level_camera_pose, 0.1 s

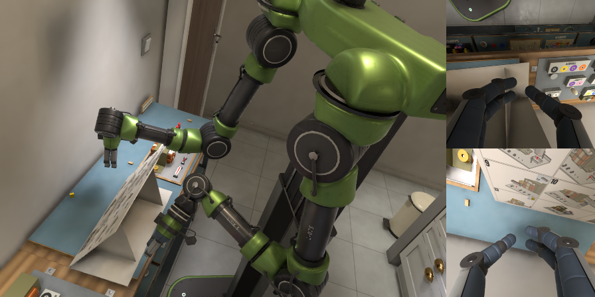R -229 843 870, -1 100 -1, 11 -1 -99, 13, tips 0 -16 146, 12 15 147, -12 14 146. L -31 839 534, -34 94 -4, -33 -16 -93, 13, tips 0 16 145, 12 -14 147, -12 -14 146. Base. Camera 1021, 13 62 77, 98 -21 0
R443711468499600499511499401013t500500500i500500500m500500500 L492710384466594496467484407013t500500500i500500500m500500500 B500500500

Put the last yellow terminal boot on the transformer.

R431715463492600495507496400013i500501500m500501501 L492710383t500499500
